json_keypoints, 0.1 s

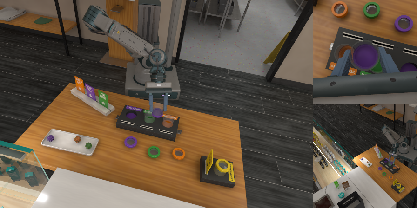R 506 36 114, 57 4 -82, 7 -100 0, 51. Camera 1151 -70 748, -72 11 -68, 5 99 10
{"arm": {"points": [438.3, 31.0, 212.9, 503.8, 71.9, 114.4, 509.0, 0.9, 114.1]}}

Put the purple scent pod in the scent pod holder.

{"arm": {"points": [421.1, -12.7, 209.7, 489.8, 20.3, 111.1, 488.8, -47.7, 111.0]}}
